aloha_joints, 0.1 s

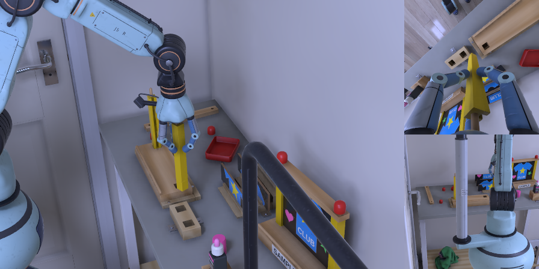R joints 17 10 107 4 54 -43, 409 -119 200, 0 1 -100, 91 41 1, 18, tips 0 -13 145, 17 9 146, -16 9 146. Torso joints 220. Base. Camera 58 -1476 1100, 25 81 -53, 95 -32 -5
[0.288, 0.167, 1.868, 0.073, 0.940, -0.753, 0.13, 0.000, -0.013, 0.145, 0.017, 0.009, 0.146, -0.016, 0.009, 0.146, 0.220, 0.000, 0.000, 0.000]

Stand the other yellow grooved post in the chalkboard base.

[0.256, 0.164, 1.868, 0.065, 0.943, -1.021, 0.02, 0.000, -0.012, 0.145, 0.010, 0.007, 0.144, -0.010, 0.008, 0.143, 0.220, 0.000, 0.000, 0.000]
